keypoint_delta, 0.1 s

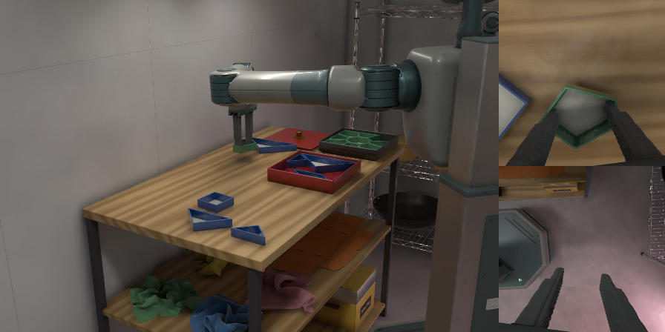R 796 409 1882, 0 100 0, 69 0 72, 52. L -27 576 1922, 1 100 0, -48 0 -88, 68. Base. Camera 637, 0 33 95, 100 1 0

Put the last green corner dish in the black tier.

R500500500501500500501500500 L547467512489500496505501503 B500500500
